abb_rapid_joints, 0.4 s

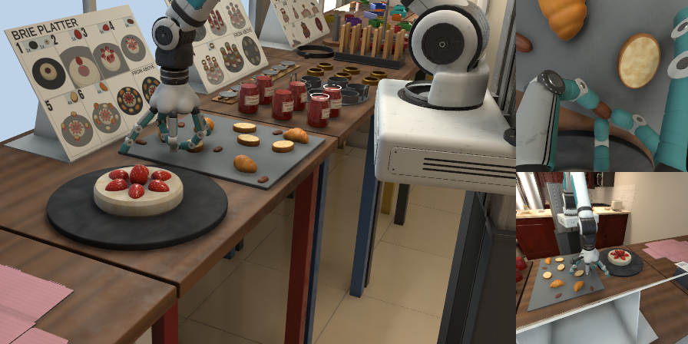R joints 16 42 101 1 38 -153, 581 -146 889, -1 1 -100, -73 68 1, 22, tips 0 -20 132, 104 -34 136, 11 15 133, -11 15 133, -105 -34 135. Torso joints 733. Camera 211 1123 1413, 13 -91 -40, -99 -16 4
MoveAbsJ [15.9,41.8,100.6,0.5,38.3,-153.4], vmax, fine, tool0;
g_MoveTo 21.8;
Set_thumb [0.0,-19.7,132.0];
Set_index [104.3,-34.0,136.2];
Set_middle [11.3,14.9,132.6];
Set_ring [-11.1,14.6,132.5];
Set_little [-105.2,-34.1,135.3];
Set_torso [733.3];

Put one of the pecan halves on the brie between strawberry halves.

MoveAbsJ [10.7,38.3,96.9,4.7,49.4,-147.4], vmax, fine, tool0;
g_MoveTo 19.9;
Set_thumb [0.0,-18.7,131.3];
Set_index [104.0,-34.0,136.4];
Set_middle [10.4,14.6,132.1];
Set_ring [-9.6,13.6,132.4];
Set_little [-103.3,-33.2,137.1];
